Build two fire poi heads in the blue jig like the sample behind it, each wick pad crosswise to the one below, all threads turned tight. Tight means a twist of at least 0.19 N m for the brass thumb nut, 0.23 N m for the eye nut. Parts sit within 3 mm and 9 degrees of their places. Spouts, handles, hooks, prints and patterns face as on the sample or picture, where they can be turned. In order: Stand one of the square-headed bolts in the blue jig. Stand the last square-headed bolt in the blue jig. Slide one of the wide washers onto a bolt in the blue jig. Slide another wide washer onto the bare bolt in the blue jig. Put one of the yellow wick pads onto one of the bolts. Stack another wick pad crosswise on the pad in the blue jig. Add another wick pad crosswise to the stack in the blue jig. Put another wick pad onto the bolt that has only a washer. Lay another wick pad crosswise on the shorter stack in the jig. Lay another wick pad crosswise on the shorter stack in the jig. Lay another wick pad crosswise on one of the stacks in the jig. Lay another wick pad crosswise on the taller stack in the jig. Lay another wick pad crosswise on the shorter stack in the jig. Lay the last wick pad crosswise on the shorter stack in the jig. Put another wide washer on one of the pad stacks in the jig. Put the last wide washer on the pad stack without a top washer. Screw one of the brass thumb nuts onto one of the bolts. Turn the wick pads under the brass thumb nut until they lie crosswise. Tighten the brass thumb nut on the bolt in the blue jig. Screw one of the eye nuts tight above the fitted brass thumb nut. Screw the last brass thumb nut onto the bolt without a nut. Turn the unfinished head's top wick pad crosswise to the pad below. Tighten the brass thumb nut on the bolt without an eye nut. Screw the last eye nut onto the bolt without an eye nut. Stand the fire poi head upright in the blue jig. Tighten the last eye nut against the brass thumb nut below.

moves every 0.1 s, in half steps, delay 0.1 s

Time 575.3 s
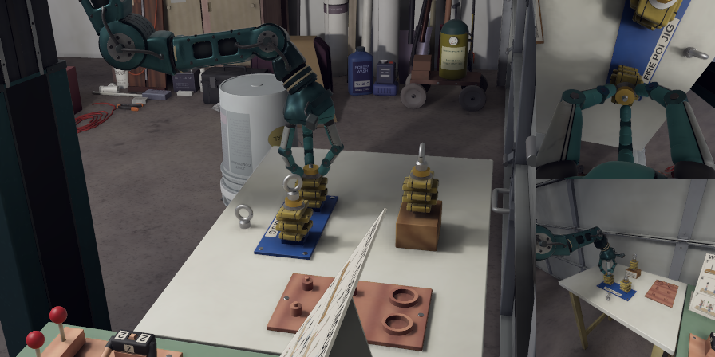C525 R512637565500600500412501548034t500475653i522513653m478513652e431578581

Rt500505500i495497500m504498500
hold
Rt500505500i495497500m504498500
Rt500500499i500500499m504498500
Rt500499499i500500499m504498500
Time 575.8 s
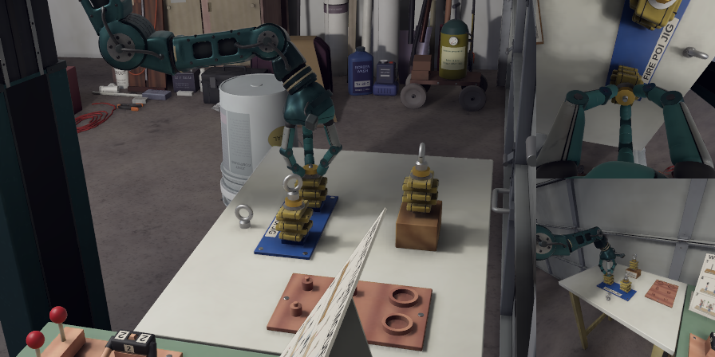C525 R512637564500600500412501548027t500478653i519511653m482510652e431578581

Rt500503499i497498499m501500500
Rt500508498i492495497m504498497
Rt500509497i490494496m506496496
R499500498501514502500t500509497i490494496m508495496
R502500499501540502500t500509496i489493495m509495496
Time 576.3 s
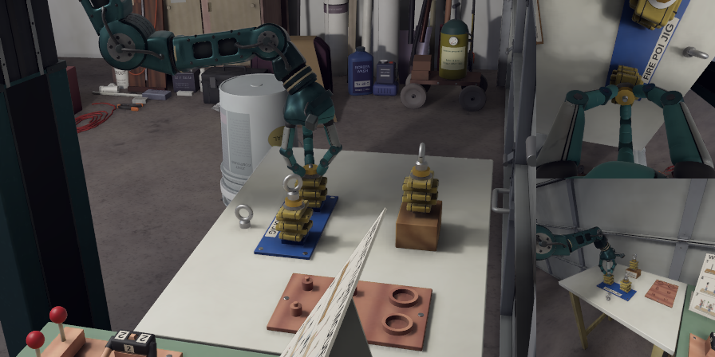C525 R512638564500600500413500549024t500479653i518510652m483510652e431578581

R502500499501570502500
R500500500500594500500t500510496
R501500502500608500500m509494495
R501500502500614500500t500511496i488492494m511493495
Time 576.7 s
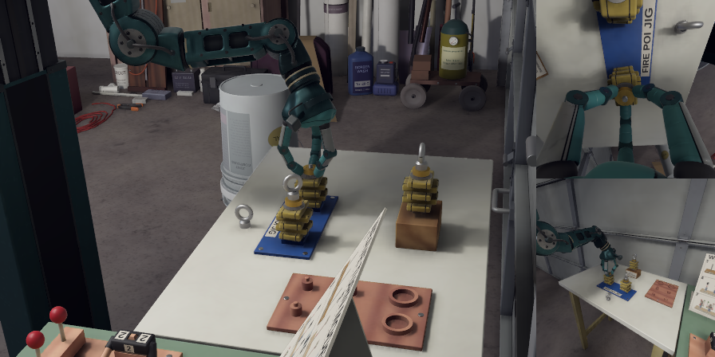C525 R512638564499600501443499582024t500479652i517510652m483510652e437576582

R502500499498614501500t500512495i486491493m512493494
R502500499498612501500i486491493
R500500500500612500500i486491493m512493494
R500500500500612500500i487491493
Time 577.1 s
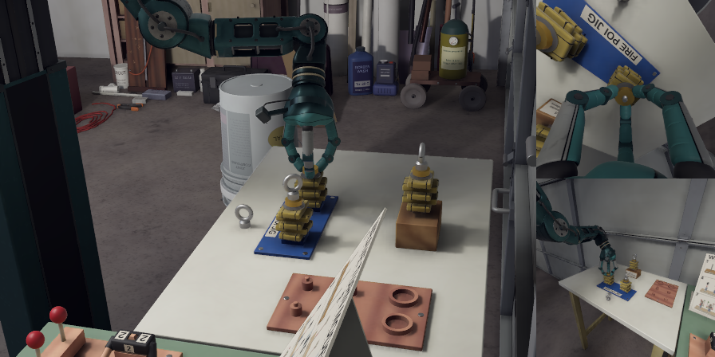C525 R512638564500600500521500598023t500479652i517510652m484509652e451568583

R500500500500612500500
R499500498500612500500
R499500498502612499500
R499500498502612499500e559426457
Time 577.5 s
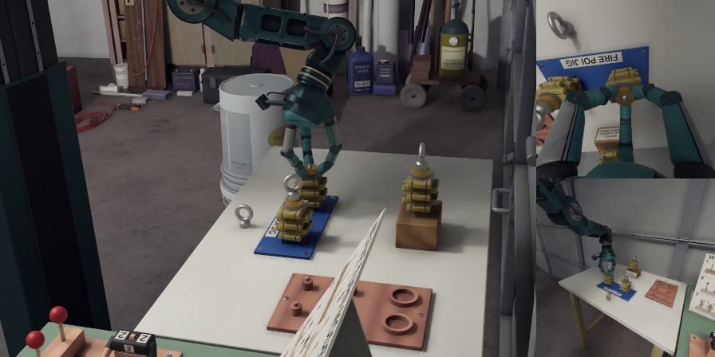C525 R512638565501600500586499551023t500479652i517510652m484509652e466556579

R499500498502614499500e551430455
R497500499503614501500i487491493m511492494e511478459
R497500499503612501500i487491493m511492494
R498500501501612502500i487491493m511492494
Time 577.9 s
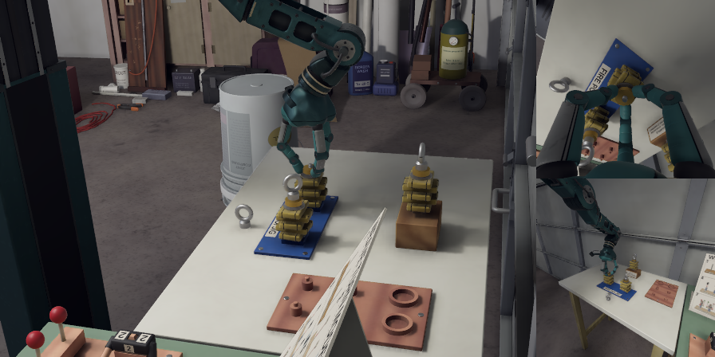C525 R513638564501600500596499471023t500479652i517510652m484509652e474545570

R498500501501612502500i487491493m511492494
R498500501501612502500i487491493m511492494
R497502499501612502500i487491493m511492494
R497502499500612500500i487491493m511492494
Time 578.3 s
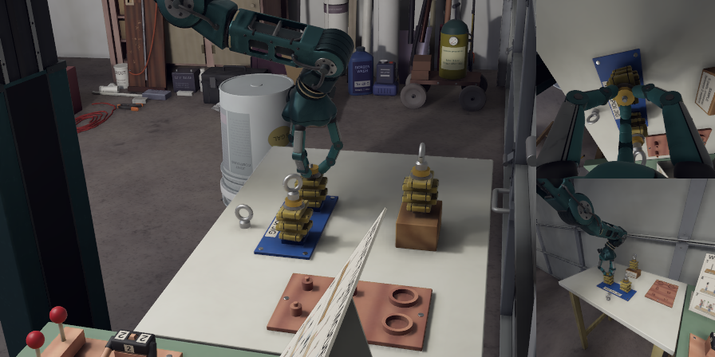C525 R513638564500600500544500410023t500479653i517510652m484509652e461559567

R498500501500612500500i487491493m511492494
R498500501500612500500i487491493m511492494
R498500501500614500500i488490493m511492494
R498500501500614500500i488490493m511492494
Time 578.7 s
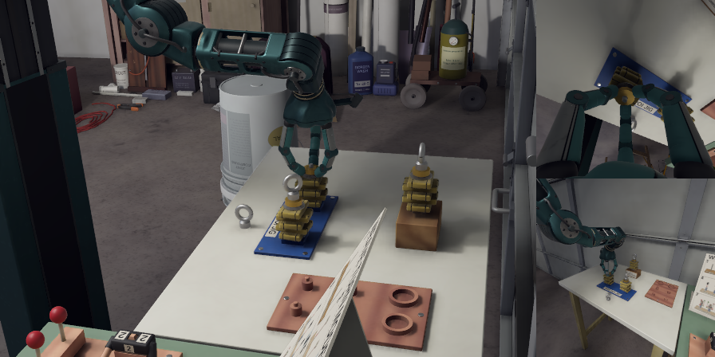C525 R512638564499600500455500411023t500479653i517510652m484509652e442572571

R498500501499612498500i488490493m511492494
R498500501497612499500i488490494m511492494
R501500502498602501500i488490494m511492494
R503500501498586501500i488490494m511491494
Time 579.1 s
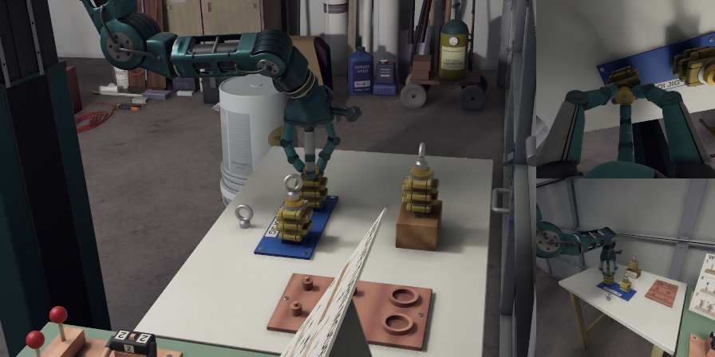C525 R512638564499600501407500462023t500479653i517510652m484509652e433577575

R502500499497558499500i488490493m511491494
R500500500497526499500i488490493m511491494
Ri488490493m511491494
R500500500500500500500t500509496i492492495m507494496
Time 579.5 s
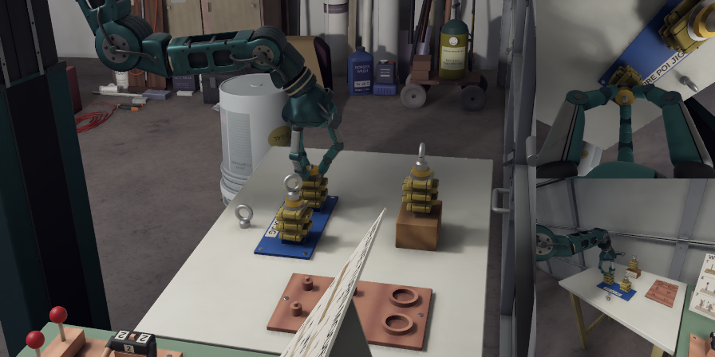C525 R512638564500600500400500506023t500479653i517510652m484509652e430578578

Ri492492496m507494497
Rt500505498i496496498m503497498
R500500500500498500500t500501500i499500500m501500500
R501500502500492500500t500499500i501500500m499500500
R501500502500486500500t500498500i501501500m499501500
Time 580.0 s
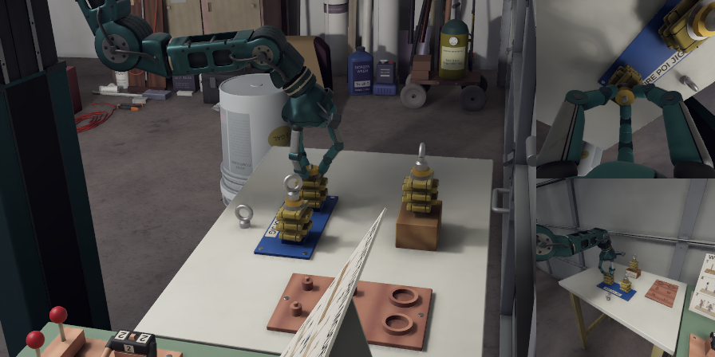C525 R512638564500600500400500505025t500478653i518510653m483510652e430578578

R500500500501464502500t500498500i501501500m498501500
R499502498501430502500t500498500i502501500m498501500
R499502498500404500500t500497500m498501500
R500500500502390499500
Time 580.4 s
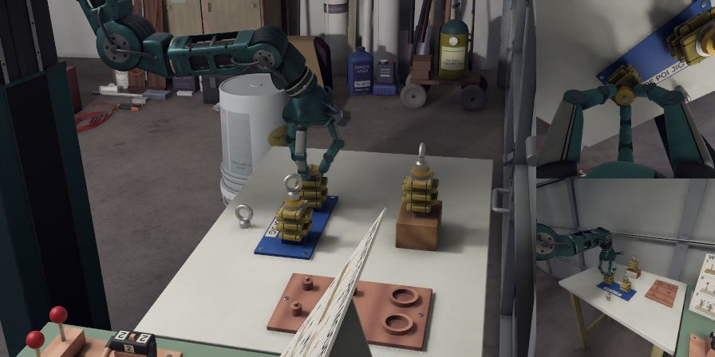C525 R512638564499600500403499477030t500475653i520511653m481511652e432577577

R502498499502386499500t500500499i502501500m498501500
R504498498502384499500
R502500499502384499500t500501500
R502500499502384499500
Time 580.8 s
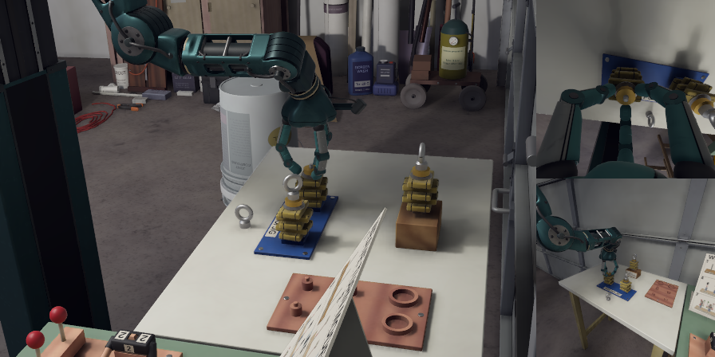C525 R512638564499600500450500414033t500474652i522513653m479512652e442572571

R502500499500384500500
R502498499499384498500m499500500
R501498502499386498500
R499498503500386500500
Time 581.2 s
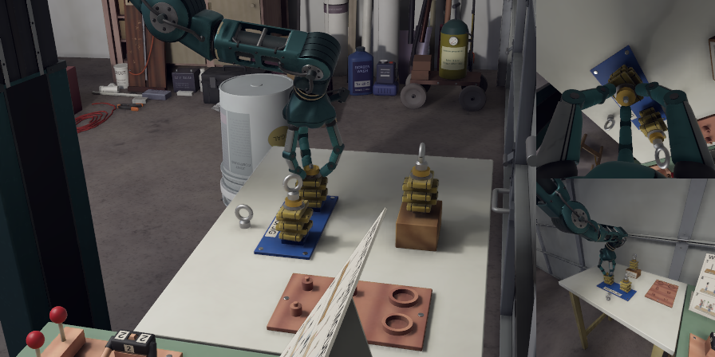C525 R512638564500600500532500405034t500475653i522513653m479512652e458561567

R501498502500384500500
R500498500500384500500
R498500501500386500500
R497500504498390501500e503504538
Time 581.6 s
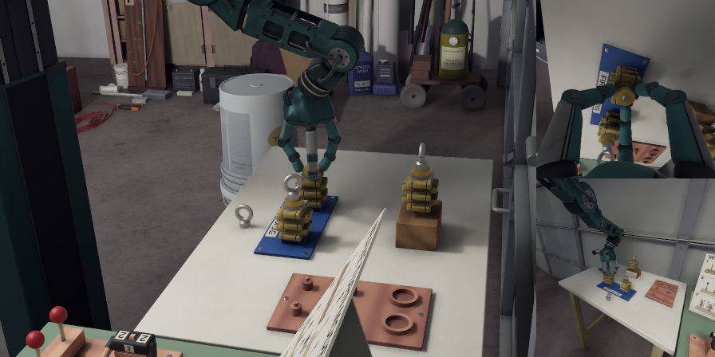C525 R513638564502600500592499460034t500475653i522513653m478513652e472546569

R499500503498394501500
R498500501498392501500
R498500501498388501500
R496500502498386501500
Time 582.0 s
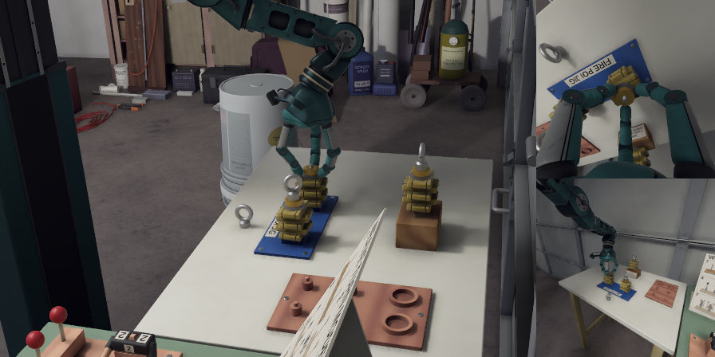C525 R513638564501600501592499538034t500475653i522513653m478513652e469552577

R498502501499384503500
R497502499500384500500
R497500499500386500500
R497500499500386500500
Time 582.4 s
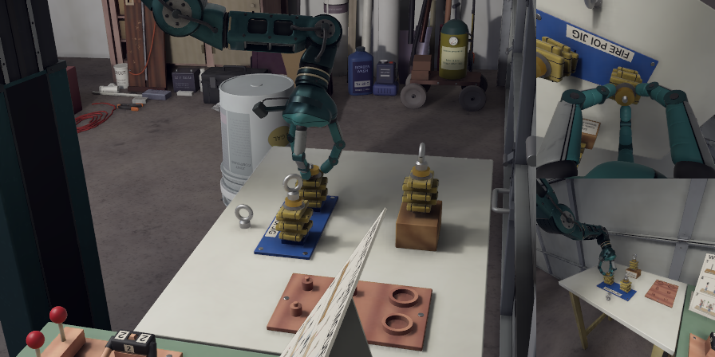C525 R513638565500600501533499594034t500475653i522513653m478513652e454566582

R500500500500384500500
R498500501499384498500
R497500499501390497500
R499500498501406497500
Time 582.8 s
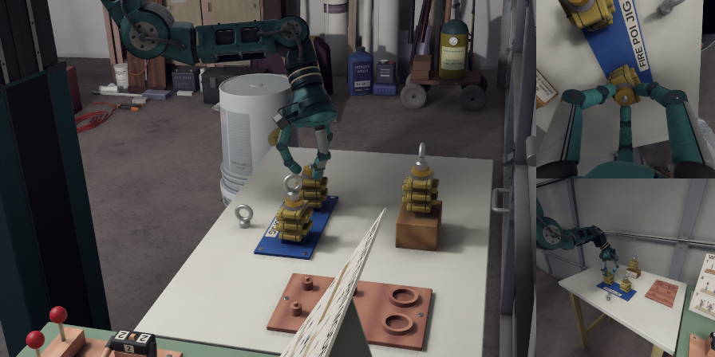C525 R512638565499600500451499587034t500475653i522513653m478513652e439575582

R501500497499428498500
R502500499500460500500
hold
hold
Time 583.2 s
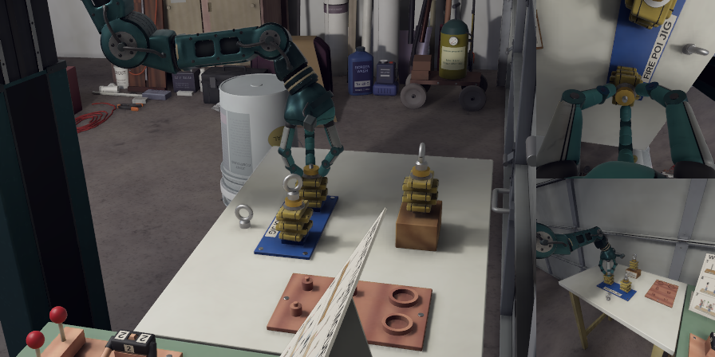C525 R513638564500600500414499550034t500475653i522513653m478513652e432577580

hold
R497500499t500504500i496498500m503498500
Rt500506500i494497500m504498500
Rt500506500m504498500
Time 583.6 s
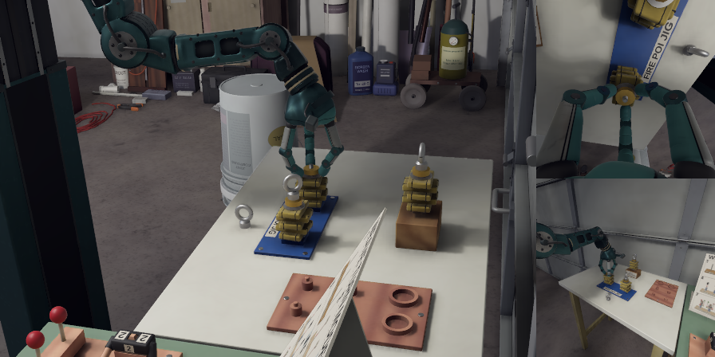C525 R512638564499600500414499551031t500477653i521512653m479512652e432577580

Rt500500499i494497499m504497500
Rt500502499i497498498m502499499
Rt500507497i492495496m506496497
Rt500512496i488493494m511493494
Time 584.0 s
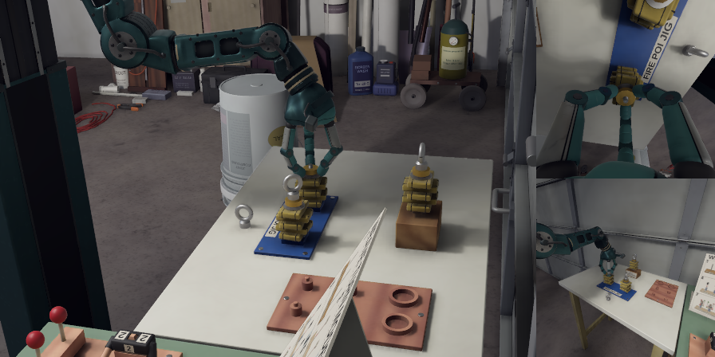C525 R512638564499600501414499551025t500479652i518510653m482511653e432577580

Rt500513495i485491492m514492493
R500500500500506500500t500511495
R498500501499530498500
R499500503499558498500i486492493
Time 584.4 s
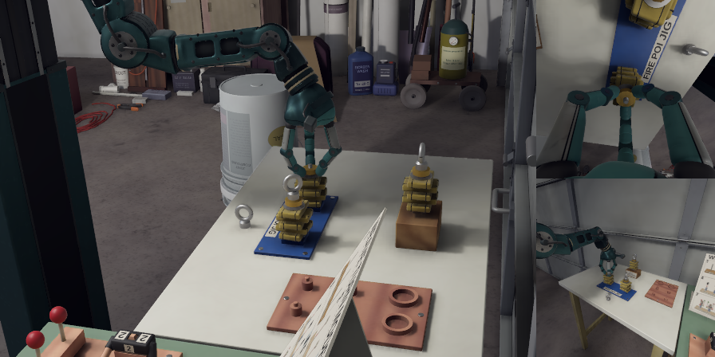C525 R512638564500600501416499554023t500481652i517510652m482511652e432577580

R499500503500584500500
R501500502500602500500
R502500499498610501500
R502500499500612500500
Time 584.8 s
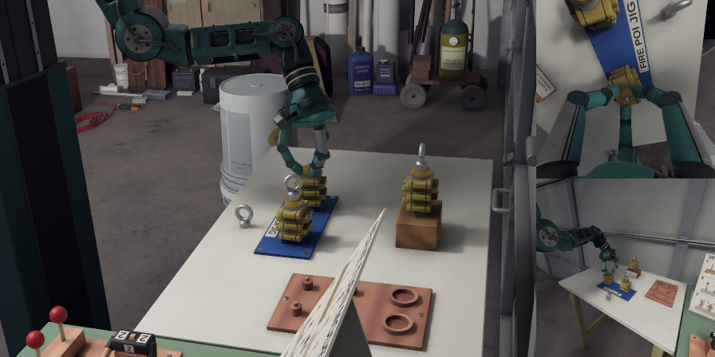C525 R512638565500600500465500594023t500481652i517510652m482511652e438575582

R503500501500612500500
R501500502500612500500
R500500500500612500500
R499500498502612499500
